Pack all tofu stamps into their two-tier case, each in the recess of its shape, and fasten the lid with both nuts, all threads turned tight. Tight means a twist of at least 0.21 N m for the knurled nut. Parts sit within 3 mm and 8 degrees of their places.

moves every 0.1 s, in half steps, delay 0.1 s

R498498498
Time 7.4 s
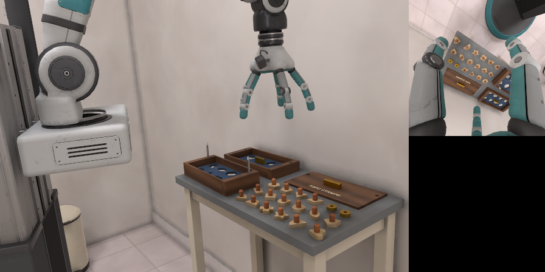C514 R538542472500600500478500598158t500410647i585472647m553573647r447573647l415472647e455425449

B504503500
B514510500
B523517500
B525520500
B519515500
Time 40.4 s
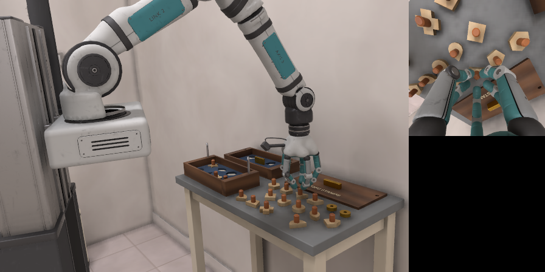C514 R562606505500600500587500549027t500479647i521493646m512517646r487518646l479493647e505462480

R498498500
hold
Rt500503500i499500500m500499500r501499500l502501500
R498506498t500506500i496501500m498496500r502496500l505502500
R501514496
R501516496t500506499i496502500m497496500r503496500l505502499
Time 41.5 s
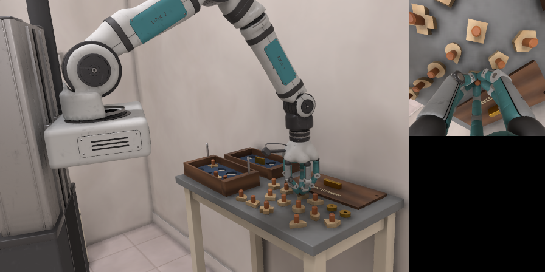C514 R562610505500600500587500549012t500488648i513496647m509512647r491512647l488496647e506465481

Rt500504498i497501498m497497498r503497498l504501498
Rt500508497i493502495m494492495r506492495l508503494
R498496498t500510495i489503493m492489493r508488493l513504492
R496474497t500510494i487504492m491488492r509488492l514504491
R496446499l513504492
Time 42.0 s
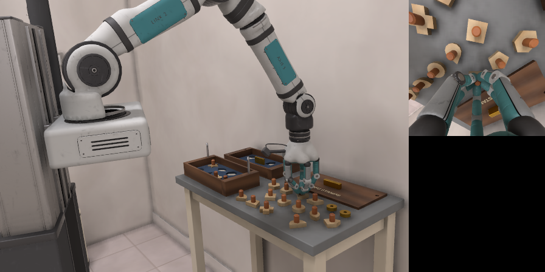C514 R562610505500600500587500549010t500490647i512497646m509512647r492511647l489497647e506464481

R489418506500494500500
R477400514500490500500l512504493
R460402527500484500500
R442416538500478500500
R427438551500476502500
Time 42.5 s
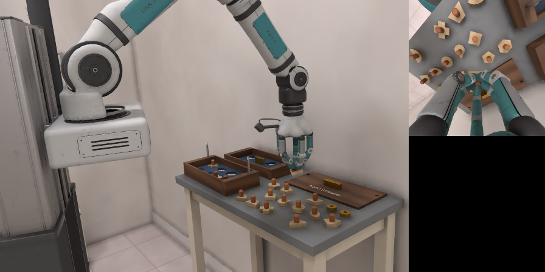C514 R555587509501600500582499557010t500490646i512497646m508511647r492511647l489497647e492447480

R416456557500476502500
R410476562500476500500
R408490564500476500500
R408504564502476502500t500510495i488503493
R408510564502476502500
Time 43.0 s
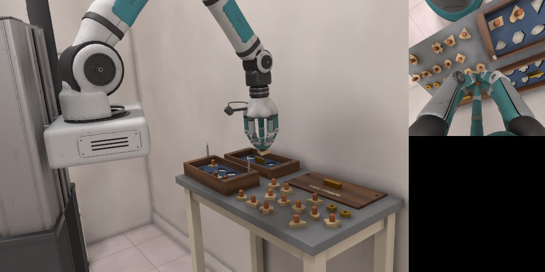C514 R532580527501600500567500574010t500490646i512497646m508511647r492511647l489497647e478440486

R408514564500476500500
R408518562500476500500
R408526562502476502500
R411530560502478500500
R413540558502476500500
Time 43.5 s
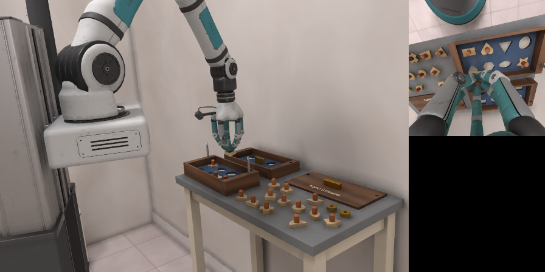C514 R508585545500600500549500587010t500490647i512497646m508511647r492511647l489497647e469442497

R420550554502476500500
R441560539502482502500
R465562524502488502500
R484544509
R494522501
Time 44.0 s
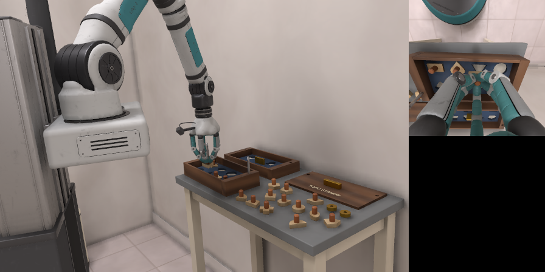C514 R492600556500600500534500594010t500490647i512497646m508511647r492511647l489497647e467451510

hold
Ri489503494r509489492l511504493
R500498498
hold
hold
hold
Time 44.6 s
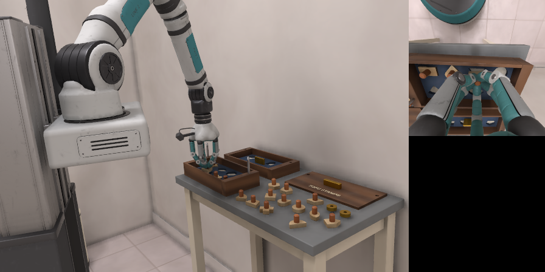C514 R492602557500600500534500594010t500490647i512497646m509511647r492511647l489497647e468452510

hold
R499498496
hold
Rt501511494l511504494
hold
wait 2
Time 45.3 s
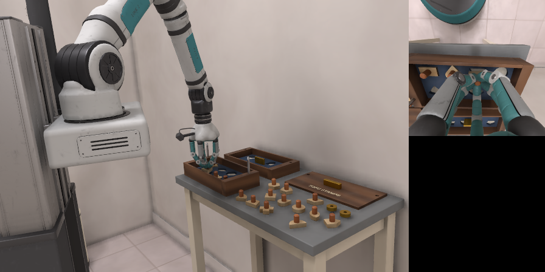C514 R492602556500600500534500594010t500490647i512497646m509511647r492511647l489497647e468452510

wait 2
R498498498500502500500
R499502496500508500500
R499504496500508498500
R498508498500506498500
R498510498
R498510498
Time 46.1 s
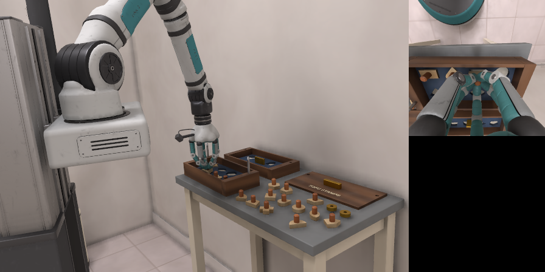C514 R492604556500600500539500592010t500490647i512497646m509511647r492511647l489497647e468453511

R498508498
hold
hold
Rt501511493i490502494m490489492l510503494
hold
